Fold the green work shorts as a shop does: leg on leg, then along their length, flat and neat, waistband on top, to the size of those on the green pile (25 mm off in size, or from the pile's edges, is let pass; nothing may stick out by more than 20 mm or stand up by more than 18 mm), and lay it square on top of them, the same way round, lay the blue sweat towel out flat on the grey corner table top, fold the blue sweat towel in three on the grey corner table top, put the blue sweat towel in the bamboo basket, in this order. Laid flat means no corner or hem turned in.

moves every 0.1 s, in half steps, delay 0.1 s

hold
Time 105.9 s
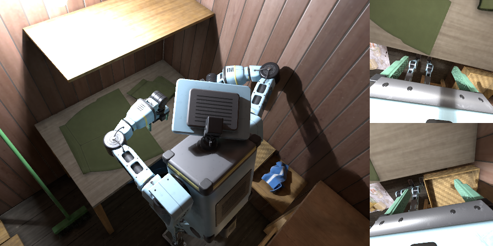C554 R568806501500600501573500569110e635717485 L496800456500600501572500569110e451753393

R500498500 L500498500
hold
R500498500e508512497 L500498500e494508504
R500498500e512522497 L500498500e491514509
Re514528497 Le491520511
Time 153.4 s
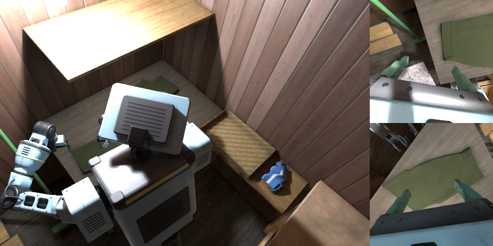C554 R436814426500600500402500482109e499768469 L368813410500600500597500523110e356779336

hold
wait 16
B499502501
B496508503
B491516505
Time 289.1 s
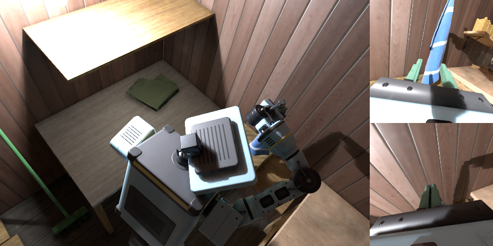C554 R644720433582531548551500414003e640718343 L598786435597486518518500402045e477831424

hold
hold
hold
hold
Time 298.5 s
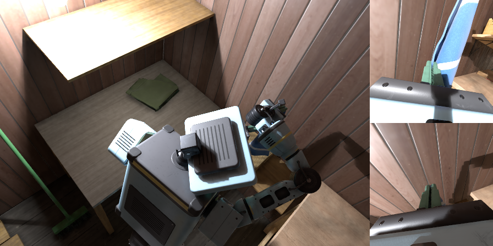C554 R644720433582531548551500414003e640717343 L636775444597486518518500402003e513816430

hold
hold
hold
hold
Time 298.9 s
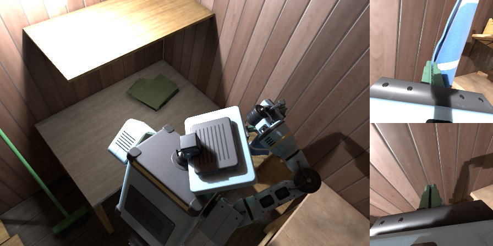C554 R644720433582531548551500414003e640717343 L636775444597486518518500402003e513816430

hold
hold
hold
hold
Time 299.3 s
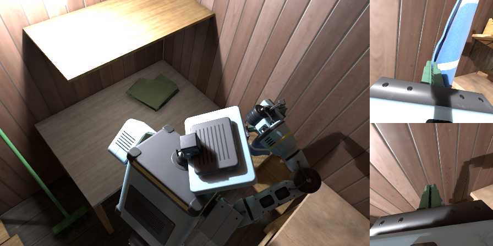C554 R644720433582531548551500414003e640717343 L636775444597486518518500402003e513816430

hold
hold
hold
hold
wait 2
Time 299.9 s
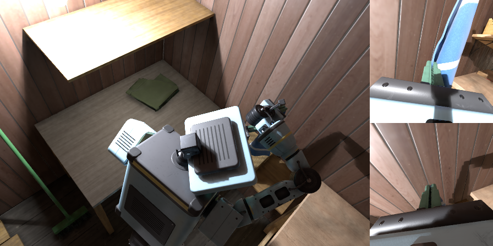C554 R644720433582531548551500414003e640717343 L636775444597486518518500402003e513816430

hold
hold
hold
hold
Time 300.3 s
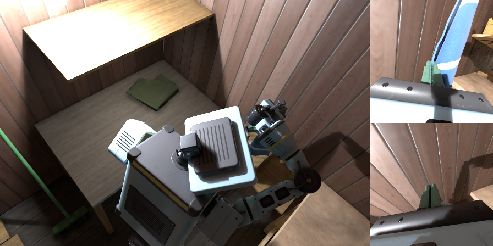C554 R644720433582531548551500414003e640717343 L636775444597486518518500402003e513816430

hold
R498500500500498498500 L498498500502500502500
R498500500500496496500 L494498502
R496500498500494494500 L488496503504500504500
R494500498497490490500 L484492505508500505500
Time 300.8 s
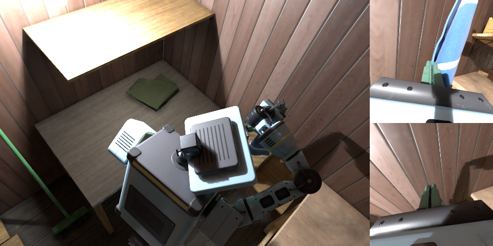C554 R644720433582530550552499415003e640717342 L636775444598487518518501402003e513815431

R492500497497484486500 L478486508513500507500
R490500497497480484500 L473486510515500511500
R490500497497478482500 L469486512517500513500
R488500497497478480500 L467484512519500513500
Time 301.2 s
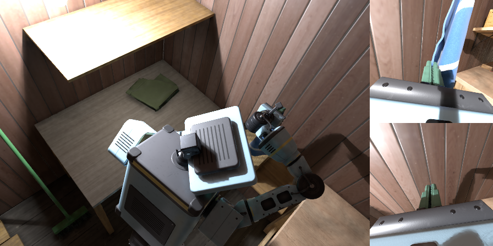C554 R642720432577522559562491422003e642719338 L630772446598492517518512402003e509813438

R488502495497476480500 L467482512519500513500
R488502495497476480500 L465480515519500513500
R490502495497476480500 L465480515519500513500
R490504497497476480500 L465480513519500513500
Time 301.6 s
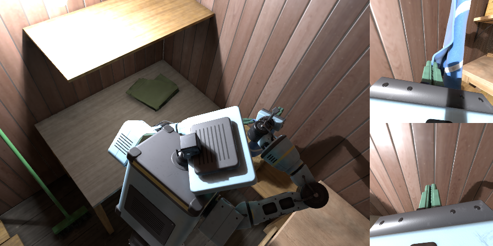C554 R640720431568513572573478435003e645722330 L622768449599499517517528405003e503808449

R490504497497476480500 L465480513519498513500
R488506495497476480500e507510459 L465480515519498513500
R488506495497476480500 L467480514521500513500
R488506495496476478500 L465478515519500513500
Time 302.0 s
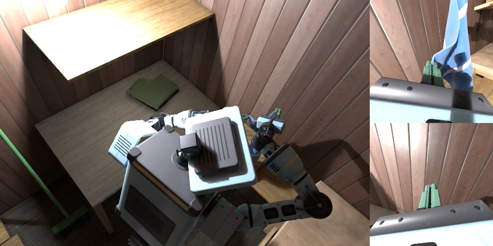C554 R637722430556506583579465450003e648725321 L615763452598505518514543411003e497801458

R490508497495476480500 L465478515519500513500
R490510497495476480500 L467478512519500513500
R488508495497476480500 L467478512519500513500
R488510495497476480500 L465480513519500513500
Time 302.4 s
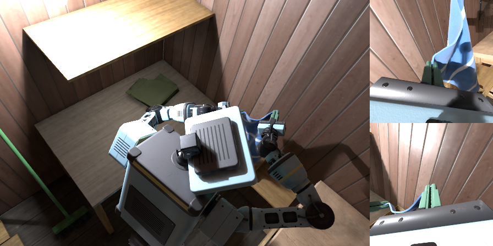C554 R634723430540502592580450466003e649729313 L607758455597512520510556418003e492792466

R488510497497476480500 L465478513519498513500
R488512497497476480500 L467478512519498513500
R488512497497476480500 L467478512519500513500e474452524
R486512497497476480500 L467478512519500513500
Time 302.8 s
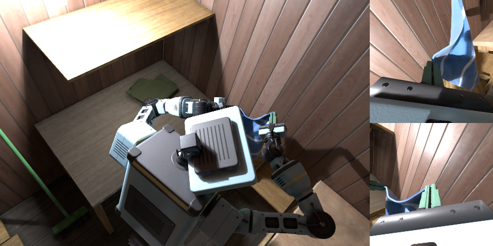C554 R632726429523500597576438482003e650733306 L599754458596518523504568427003e486784472

R486510499497476480500 L469478512519500513500
R486512499497476480500 L469480510519500513500
R486512499497476480500 L469478510519500513500
R486514499497476480500 L469478510519498513500
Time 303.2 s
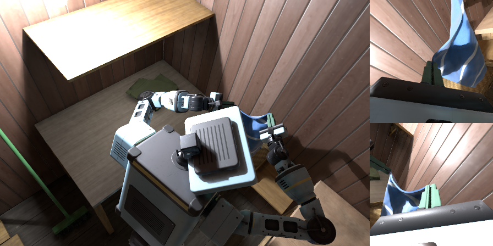C554 R629729429505501600567426497003e649734301 L592749460594524526498578438003e481774476

R486514499497476480500 L469480510519498513500
R484514499495476480500 L471480510519500513500
R482514501494476478500 L471478510519500513500
R482514501496476478500 L471480508519500513500
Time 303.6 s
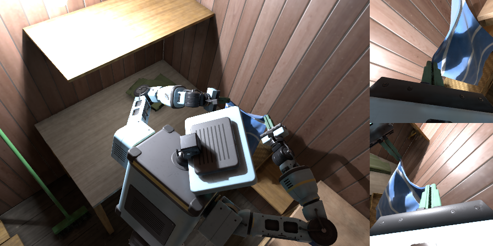C554 R625732429487505599554417512003e648731299 L585744463591528530490586449003e476766478

R482514501497476480500 L471482508519500513500
R482512501495476482500 L473482508519498513500
R484512501495478482500 L474482508517498511500
R486512501497482482500 L476486506515500511500
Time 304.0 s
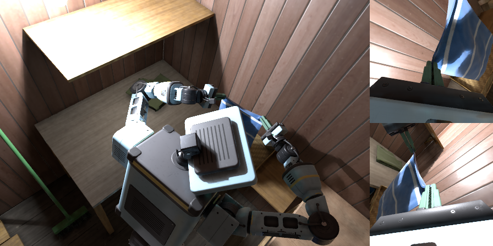C554 R621735429470511595538410523003e645722300 L579740464588532536482591462003e472759479

R488510501497484486500e495484514 L480488505513500509500
R490508501497486488500e499494514 L484490505511500507500
R494506502497492492500 L490494503508500505500
R496502502500496496500 L496496500
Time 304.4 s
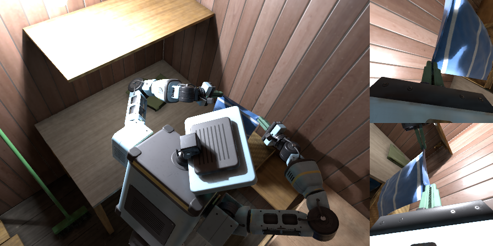C554 R619737429461517590525408528003e644718303 L575737466586534539477592470003e470755479

R498500500500498498500
L498500502
hold
L500500500
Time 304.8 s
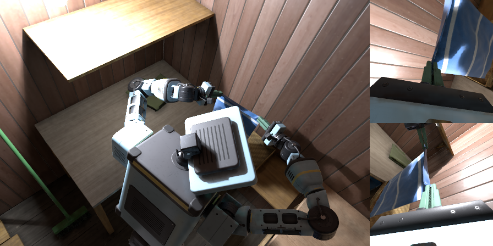C554 R618737429460518590524407529003e644717303 L574737466586534539476593471003e469755479

hold
B500500502
B501500508
B501500515
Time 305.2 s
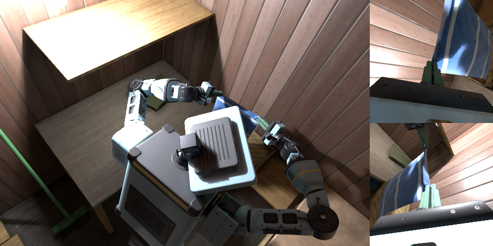C554 R618737430460518590524407529003e644717304 L574737466585534539476593471003e469755479

B502500522
B502500529
B503500536
B503501543
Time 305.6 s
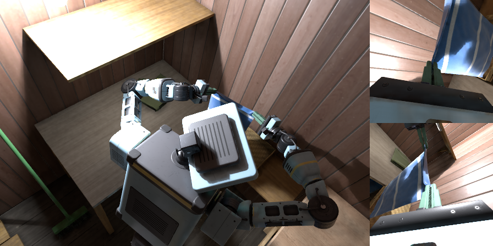C554 R612737438453518586522407531003e647717313 L565737471582534546479593469003e461755477

B504501548
B504500554
B504500559
B505501564
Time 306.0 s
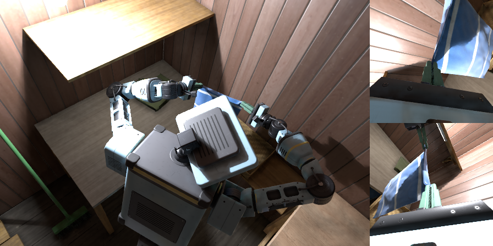C554 R598737454440518578516407534003e652717334 L547737479574534558484593466003e444755469

B505501568
B505500572
B506500575
R500500498 B506501578
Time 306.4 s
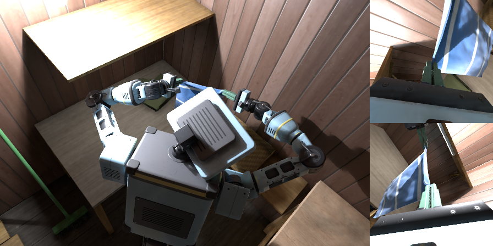C554 R575737471425518563509407537003e653717365 L519737484560534572491593463003e422755453

B506501580
B506501582
B507501582
B507501582
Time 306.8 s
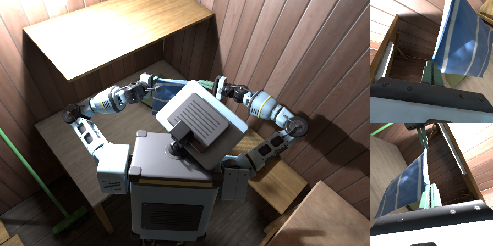C554 R544737484411518543499407538003e647717400 L487737484540534585500593462003e400755430

B506501582
B506501582
B506501580
B506500577
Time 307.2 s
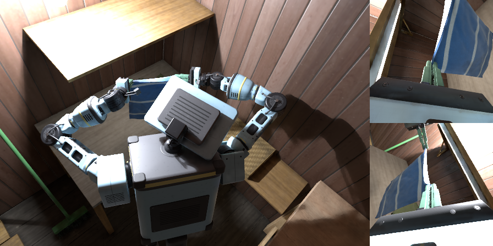C554 R511737490403518519490407536003e631717434 L456737475518534592510593464003e385755401

B505500574
B505501571
B505501567
B505501563
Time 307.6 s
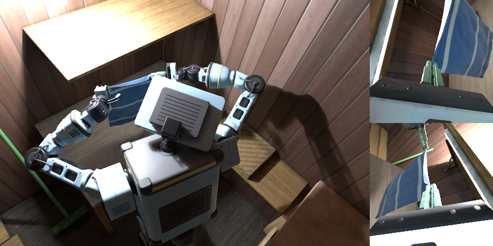C554 R481737487402518497482407533003e610717461 L431737460496534594518593467003e378755371

B505500558
B504500552
B503500547
B503500540
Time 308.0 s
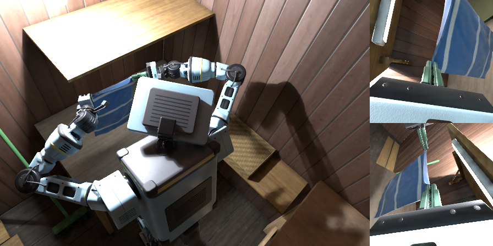C554 R458737481404518480477407530003e589717478 L413737446480534592523593470003e377755348

B503500534
B502501527
B501501521
B501500514
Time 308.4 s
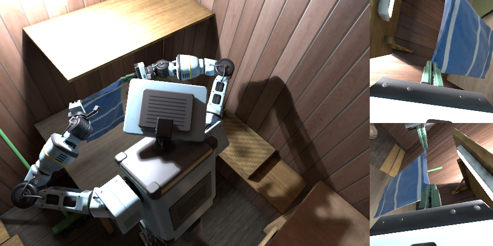C554 R446737476406518471474407527003e575717486 L405737436471534589526593473003e379755334

hold
hold
B500500500
hold
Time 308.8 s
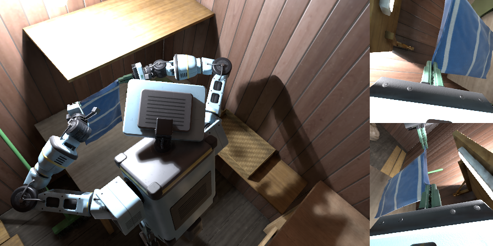C554 R444737475407518469474407527003e572717488 L404737435470534589526593473003e380755331

hold
hold
hold
hold
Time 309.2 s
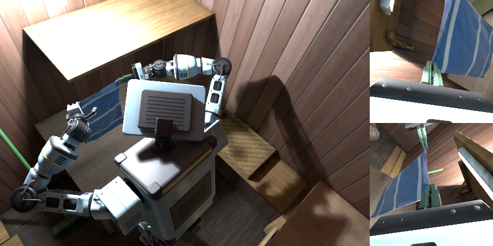C554 R444737474407518469474407527003e572717488 L404737434470534589526593473003e380755331

hold
hold
hold
hold
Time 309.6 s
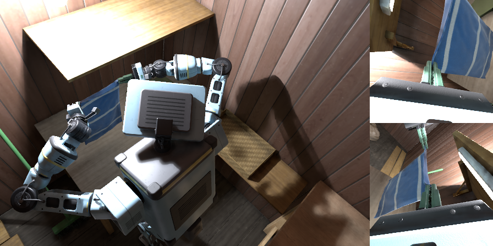C554 R444737474407518469474407527003e572717488 L404737434470534589526593473003e380755331

hold
hold
hold
hold
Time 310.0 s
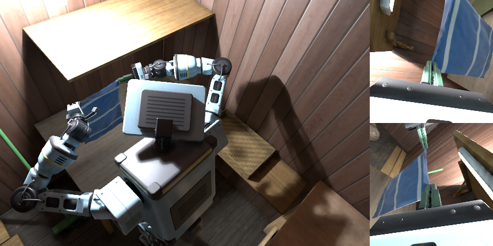C554 R444737474407518469474407527003e572717488 L404737434470534589526593473003e380755331

hold
hold
hold
hold
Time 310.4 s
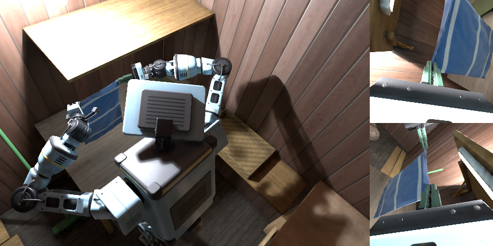C554 R444737474407518469474407527003e572717488 L404737434470534589526593473003e380755331

hold
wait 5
R498502502 L498502502
R494506506 L494506506
R489512513502502502500 L487512513502500500500
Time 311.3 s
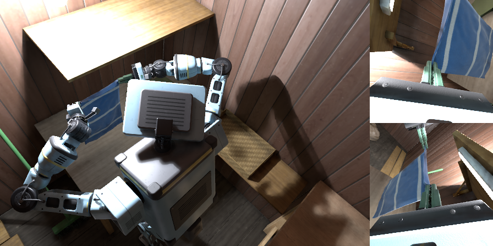C554 R444737475407518469474407527003e572717488 L403737434470534589526593473003e380755331

R483516519 L481518519502500502500
R478524526502502502500 L476524528502502502500
R472528532502502502500 L470526534504502502500
R467532538502504502500 L467530538504500504500
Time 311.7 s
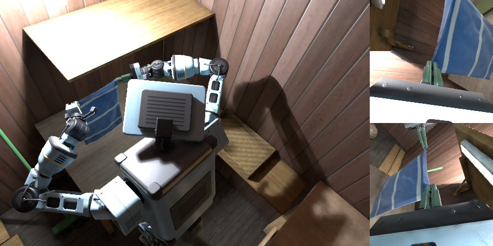C554 R440741478406517470475407525003e568721490 L400741439470533589525593474003e380758331

R463530541504504504500 L463532543504500504500
R463530541504504504500 L461530545504502504500
R461530543504504504500 L459528543
R459526545504504504500 L459526543504500502500
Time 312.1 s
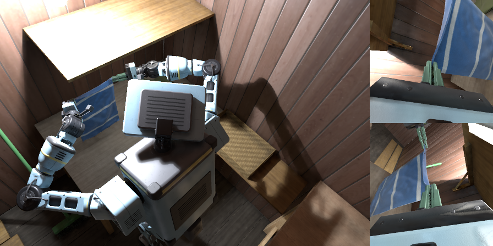C554 R433748487405516473477406524003e561727494 L392748448470530591522595476003e381763334

R459522545504504502500 L457522545504500504500
R457518545502504502500 L455518545
R455516547502504502500 L455514547504500502500
R455514547502504502500 L455514547
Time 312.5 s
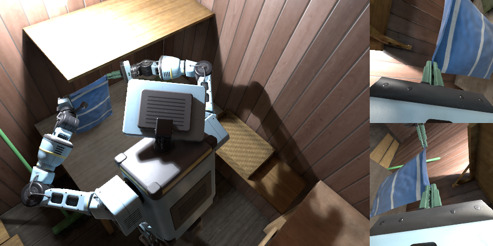C554 R423753497404515476479405522003e551732495 L382753458470528591521595478003e382767338

R455512547502504502500 L455512547502500502500
R453512547502504502500 L455510547502500502500
R453512547502504502500 L455512545504500502500
R457514547502504502500e439512488 L455512545
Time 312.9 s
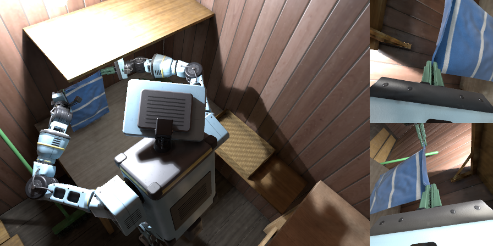C554 R413756508403514478481404521003e539736495 L372756469470526592519596479003e383767346

R459514545504504502500e437514486 L459512543502498502500
R461514541504504502500 L463514539502498504500
R466526535502504502500 L468522532504500504500
R481530519 L483530517502500500500
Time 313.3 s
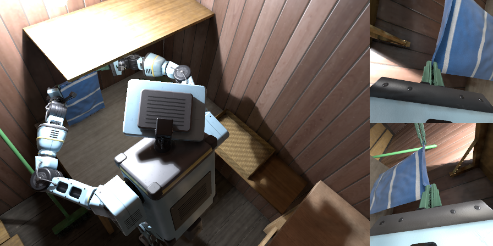C554 R404759518403514481482403519003e525740492 L363759479469524592518597481003e386767354

R498536502500500498500 L500538500
R511538489498500498500 L509538489498500498500
R519538483496500498500 L515536481498500496500
R524536478494498496500 L522534476496500494500
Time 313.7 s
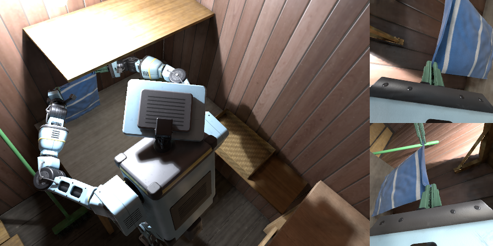C554 R403767519403514481482403519003e522745492 L361767480469524592518596481003e387770354

R528532472492496495500 L528534472494500494500
R532532468492494495500 L532532468494500494500e494512468
R533530464494494494500 L535532463494500494500
R535532461494496494500 L535532461493500492500
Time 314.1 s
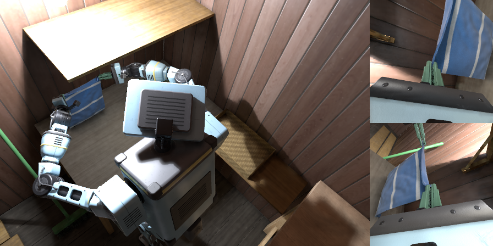C554 R409775513404516478478405524003e530747494 L367775474470529591522595477003e386774348

R537534461493496492500 L535536461493500492500
R537540463493494490500 L537538463493500492500
R535542463493492490500 L535542463493500492500
R535546461493494490500 L535546463492500495500
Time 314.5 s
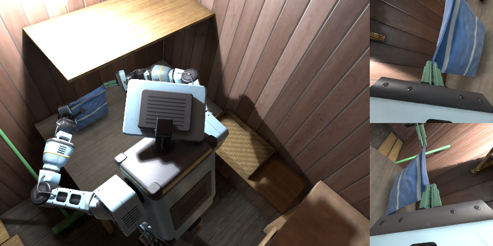C554 R417782505406520474472408528003e539748496 L375782465472535589527592472003e385778341

R535548461493494490500e524502504 L535548461492500495500
R535548461493494490500 L535548461493500492500
R535548463493494490500 L535550461493500492500
R535550461493494490500 L537550463494500494500
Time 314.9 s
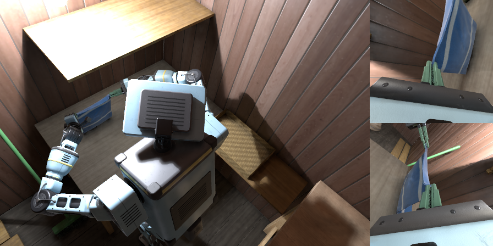C554 R425793496409525469465412531003e544749497 L383793457473541587531589467003e386784334

R537552463493494488500 L537552463493500492500
R537552461493494488500 L537552461493500492500
R537550461495492490500 L535552461492502495500
R537552459499490490500 L537552461492502497500
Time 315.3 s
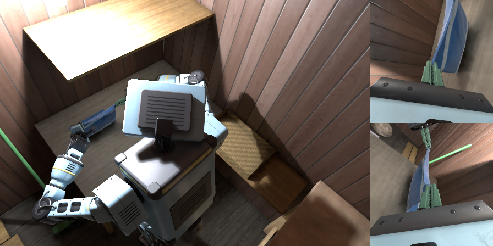C554 R433804488412531463457417534003e549752498 L391804448475546585535586463003e388789327

R535550461503490490500 L537550461490502497500
R537552461505490490500 L537550461490502497500
R537550461505490492500 L537550461490504497500
R537552461505488492500 L537552461490504497500
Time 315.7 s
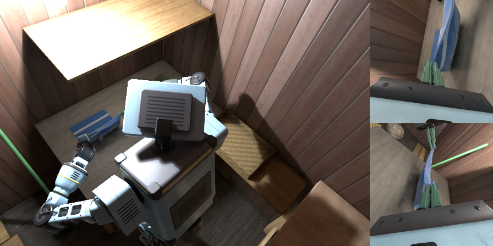C554 R441815479418538458448420530003e552754498 L399815440478553582537582457003e390792321

R535550461505488490500 L537552461490502497500
R533546464505490490500e496498500 L533546464490502497500e509506479
R530542466505490492500e496500498 L530542466490502499500e507504481
R524536474504492494500e498504500 L526536474492502499500e507506485
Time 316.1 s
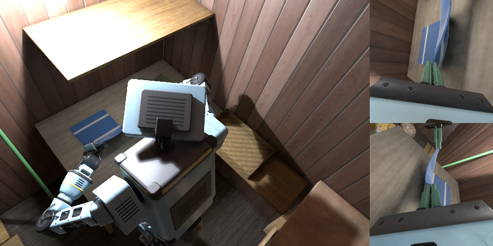C554 R449826470424545453441423522003e552755498 L407826431481559578538578450003e392795315

R521530478504494494500e498506500 L521530480494502498500
R513518487e498502500 L513518487496502498500
R508510493e498500500 L507510491
R504504496 L504504496
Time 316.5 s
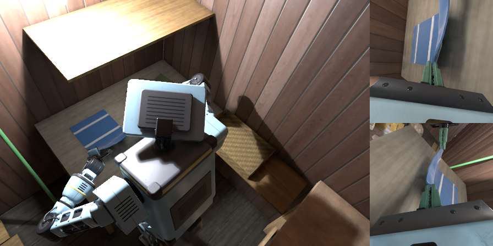C554 R453833465428549451437425517003e552756498 L412833426482563576537576446003e394796313

hold
L500500500
hold
hold
